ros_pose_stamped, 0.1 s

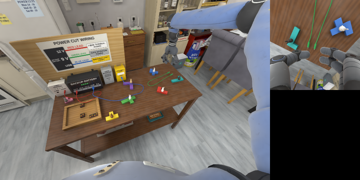R 966 -305 126, -1 -11 -99, 68 73 -9, 28, tips 0 -26 158, 15 24 160, -15 24 160. Base. Head 2 48. Camera 137 -3 682, 66 2 -75, 3 -100 0
pose: {position: {x: 0.9664, y: -0.3053, z: 0.1257}, orientation: {x: 0.366, y: 0.929, z: -0.054, w: 0.015}}
gripper: {position: 0.0277}
thumb: {thumb_x: 0.0000, thumb_y: -0.0259, thumb_z: 0.1583}
index: {index_x: 0.0152, index_y: 0.0243, index_z: 0.1604}
middle: {middle_x: -0.0152, middle_y: 0.0243, middle_z: 0.1601}
base: {forward: 0.0000, left: 0.0000, turn_left: 0.000}
head: {pan: 0.028, tilt: 0.846}

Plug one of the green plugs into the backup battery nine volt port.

pose: {position: {x: 0.9733, y: -0.3177, z: 0.0964}, orientation: {x: 0.383, y: 0.921, z: -0.071, w: -0.021}}
gripper: {position: 0.0281}
index: {index_x: 0.0152, index_y: 0.0246, index_z: 0.1605}
middle: {middle_x: -0.0152, middle_y: 0.0246, middle_z: 0.1603}
base: {forward: 0.0000, left: 0.0001, turn_left: 0.000}
